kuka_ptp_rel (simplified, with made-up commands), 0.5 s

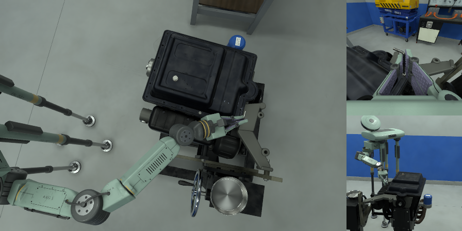R joints -41 107 -107 63 -130 31 70, 510 832 1023, 31 89 -33, 95 -33 0, 4. Torso joints 617. Camera 476 552 1885, -14 9 -99, 56 83 0

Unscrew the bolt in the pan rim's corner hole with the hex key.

PTP_REL {A1 -14.05, A2 -1.16, A3 -3.64, A4 -11.66, A5 -4.05, A6 23.85, A7 12.34}
GRIP(0.0)
